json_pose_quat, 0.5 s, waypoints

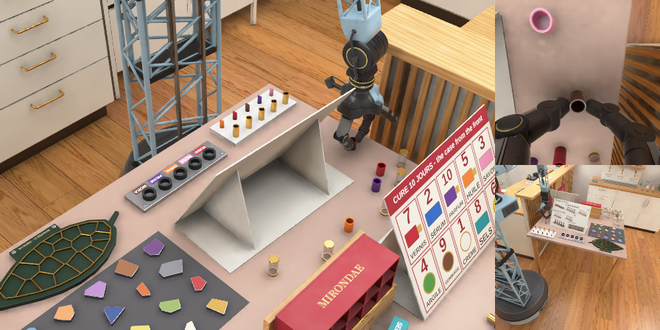R 690 -32 884, 0 5 -100, 0 100 5, 18, tips 0 -22 176, 30 124 157, 0 20 178, -30 124 157. Base. Camera 1418 -1150 1982, -52 52 -68, 69 72 2
{"arm": {"position": [0.690, -0.032, 0.884], "rotation": [0.002, 0.001, 1.000, 0.024], "gripper": 0.018, "thumb": [0.000, -0.022, 0.176], "index": [0.030, 0.124, 0.157], "middle": [0.000, 0.020, 0.178], "ring": [-0.030, 0.124, 0.157]}, "base": [0.000, 0.000, 0.000]}

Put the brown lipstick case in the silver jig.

{"arm": {"position": [0.634, -0.031, 0.927], "rotation": [0.004, 0.035, 0.999, 0.024], "gripper": 0.002, "thumb": [0.000, -0.017, 0.175], "index": [0.030, 0.109, 0.169], "middle": [0.000, 0.013, 0.176], "ring": [-0.030, 0.109, 0.169]}}
